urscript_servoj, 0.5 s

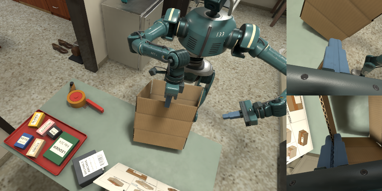R joints 96 21 -72 73 80 -102 -47, 576 -105 315, 22 3 -97, -97 -12 -23, 2. L joints 65 67 -68 103 -53 53 -60, 474 181 210, 17 -83 -54, -98 -20 0, 0. Torso joints 476. Base. Camera 1011 -109 893, -60 -14 -79, -30 95 6
servoj([1.6782, 0.3631, -1.2533, 1.2689, 1.3971, -1.7758, -0.8217]) # right
rq_move(249) # right
servoj([1.1399, 1.1646, -1.1948, 1.7995, -0.9180, 0.9229, -1.0483]) # left
rq_move(255) # left
set_torso([0.476])
set_base([0.000, 0.000, 0.0000])

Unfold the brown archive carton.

servoj([1.7318, 0.1298, -1.2932, 0.6285, 1.4628, -1.9391, -1.2019]) # right
rq_move(255) # right
servoj([1.2804, 1.0343, -1.1978, 1.7729, -0.9587, 0.9979, -0.9064]) # left
rq_move(254) # left
set_base([0.000, 0.000, 0.0002])
